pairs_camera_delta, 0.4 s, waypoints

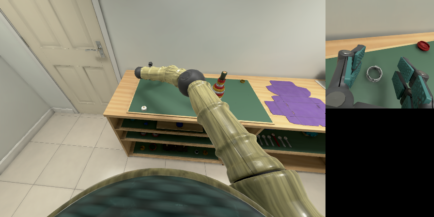R -29 -296 1080, 56 -19 81, 77 47 -42, 63. Base. Camera 688, 0 -67 -74

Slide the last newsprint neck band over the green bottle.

position x=+18 y=+12 z=+44 rotation rx=+0.2 ry=-0.1 rz=-0.2 | base forward=+0 left=+0 turn_left=+0.0
